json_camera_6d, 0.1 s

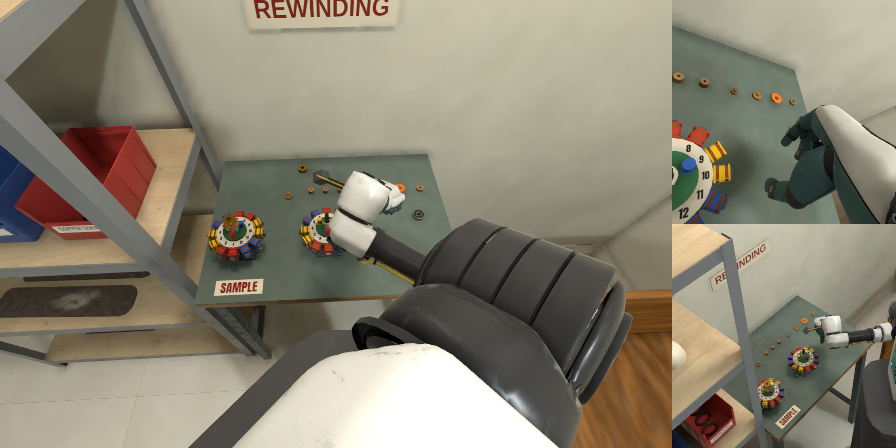R 93 -22 733, 2 55 83, 51 -72 46, 29, tips 15 17 124, 15 77 126, 7 44 73, -10 40 64, -21 39 58. Base. Head -45 55. Camera 1528, 0 -57 -82
{"arm": {"position": [0.093, -0.022, 0.733], "rotation": [-0.857, -0.418, 0.300, 0.514, -0.723, 0.462], "gripper": 0.029, "thumb": [0.015, 0.017, 0.124], "index": [0.015, 0.077, 0.126], "middle": [0.007, 0.044, 0.073], "ring": [-0.010, 0.040, 0.064], "little": [-0.021, 0.039, 0.058]}, "base": [0.000, 0.000, 0.000], "head": [-0.784, 0.965]}

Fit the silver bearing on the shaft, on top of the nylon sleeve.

{"arm": {"position": [0.142, -0.032, 0.750], "rotation": [-0.801, -0.440, 0.405, 0.593, -0.678, 0.435], "gripper": 0.029, "thumb": [0.015, 0.016, 0.124], "index": [0.015, 0.078, 0.126], "middle": [0.007, 0.044, 0.074], "ring": [-0.010, 0.040, 0.065], "little": [-0.022, 0.039, 0.059]}, "base": [0.000, 0.000, 0.000], "head": [-0.784, 0.965]}
